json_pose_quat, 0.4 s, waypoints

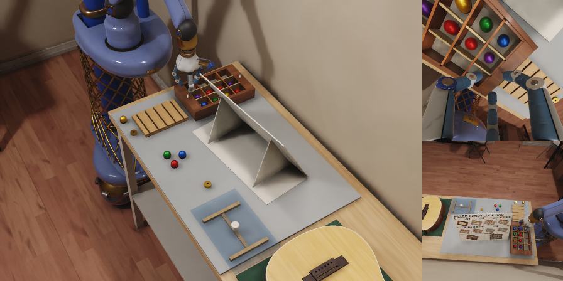R 421 94 104, 1 0 -100, 14 -99 0, 44, tips 0 -30 147, 25 15 147, -26 15 147. Base. Camera 1756 -648 1441, -57 36 -73, 53 85 0
{"arm": {"position": [0.421, 0.094, 0.104], "rotation": [0.001, -0.998, -0.068, -0.004], "gripper": 0.044, "thumb": [0.000, -0.030, 0.147], "index": [0.025, 0.015, 0.147], "middle": [-0.026, 0.015, 0.147]}, "base": [0.000, 0.000, 0.000]}

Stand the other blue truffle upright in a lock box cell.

{"arm": {"position": [0.471, -0.011, 0.102], "rotation": [0.000, -0.999, -0.051, -0.001], "index": [0.026, 0.015, 0.147]}}
